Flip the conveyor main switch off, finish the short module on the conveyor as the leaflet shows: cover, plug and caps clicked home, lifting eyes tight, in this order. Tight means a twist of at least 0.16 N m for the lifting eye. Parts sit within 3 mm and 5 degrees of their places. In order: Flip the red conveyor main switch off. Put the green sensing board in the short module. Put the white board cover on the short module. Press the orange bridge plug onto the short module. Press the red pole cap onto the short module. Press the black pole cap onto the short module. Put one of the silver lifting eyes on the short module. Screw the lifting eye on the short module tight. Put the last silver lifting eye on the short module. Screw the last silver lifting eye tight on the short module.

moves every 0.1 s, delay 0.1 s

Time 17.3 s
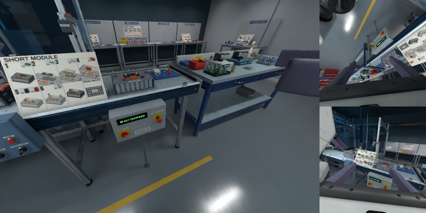C535 R535506285426508567568505573128e619567241 L442503288530573561410500544128e372503220 E515535

hold
B502500498
B509500493
B518500486
B528499480
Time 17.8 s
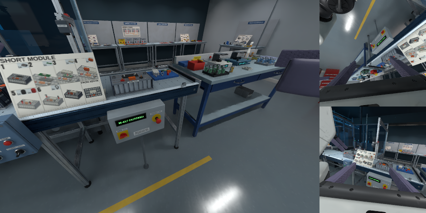C535 R535506285426508567568505573128e619567242 L442502288530573561410500544128e372503219 E515535

B536499474
B543499468
B550499462
L501500501 B555498458
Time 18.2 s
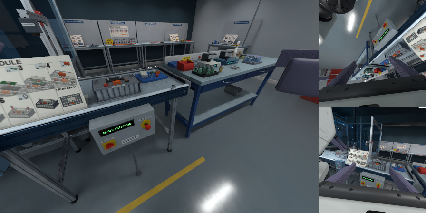C535 R535506285427508567568505573128e618567241 L442503288530573561410500544128e372503216 E515535

B560497454
R501500500 B564497451
B566497450
B567497449
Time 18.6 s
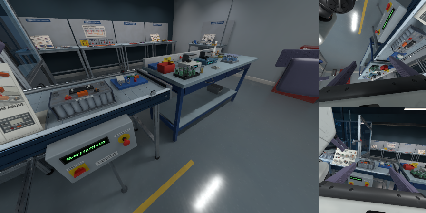C535 R535506285427508567568505573128e617567240 L442502288530573561410500544128e371503214 E515535

B567497449
B567497450
B564497451
B560497454
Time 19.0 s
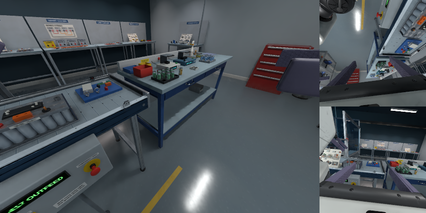C535 R535506285427508567568505573128e617567240 L442503288530573561410500544128e371503215 E515535

B556497458
B550498462
B543499467
B536499472
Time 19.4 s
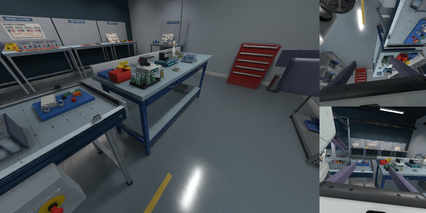C535 R535506285426508567568505573128e618567240 L442503288530574561410500544128e372503216 E515535

B528499478
B520500485
L499500498 B511500492
hold
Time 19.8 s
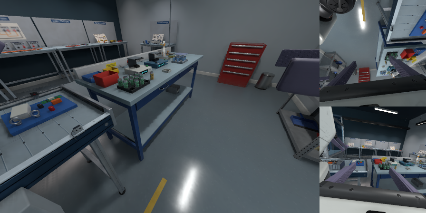C535 R535506285426508567568505573128e619567241 L442503288530573561410500544128e372503220 E515535

hold
hold
hold
L500500501
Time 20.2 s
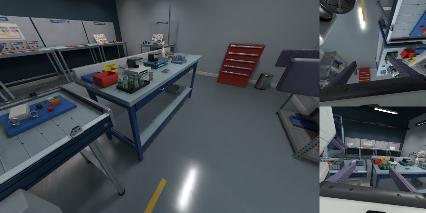C535 R535506285426508567568505573128e619567241 L442503288530573561410500544128e372503220 E515535

hold
hold
R500499500 L500499500
R500494500e500494500 L500494500e500494500
R500487500e500487500 L500487500e500486500
